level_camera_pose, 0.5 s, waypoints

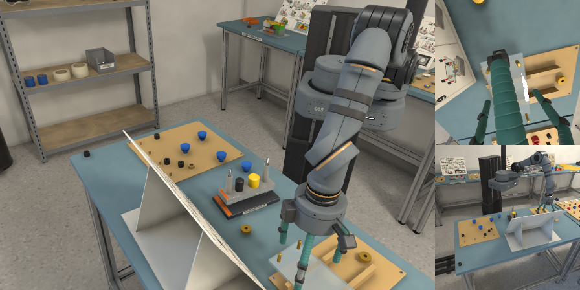R 210 630 501, 0 100 0, 42 1 91, 128. Base. Camera 678, 1 54 84, 100 -2 0
R552657375500600500542501591128 B500500500

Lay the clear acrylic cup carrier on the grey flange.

R551664376
